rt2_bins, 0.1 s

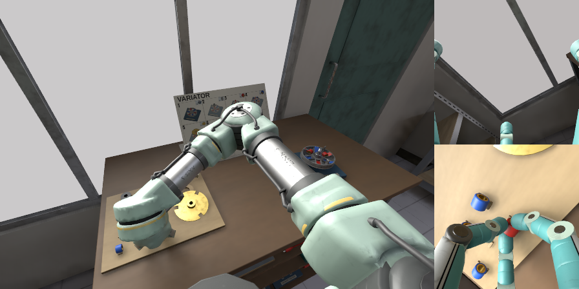R 433 -35 33, 40 -5 -92, -91 12 -40, 9, tips 0 -7 146, 13 7 146, -13 7 146. L 398 392 412, 98 -20 -7, -21 -98 -5, 142, tips 0 82 147, 71 -41 147, -71 -41 147. Base. Head -30 36. Camera 101 -41 546, 70 -40 -59, -50 -87 0

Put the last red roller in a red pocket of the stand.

0 128 127 135 128 128 128 255 128 128 128 128 128 128 128 128 128 128 128 128 128 128 128 0 128 128 128 128 128 128 128 128 128 128 128 128 128 128
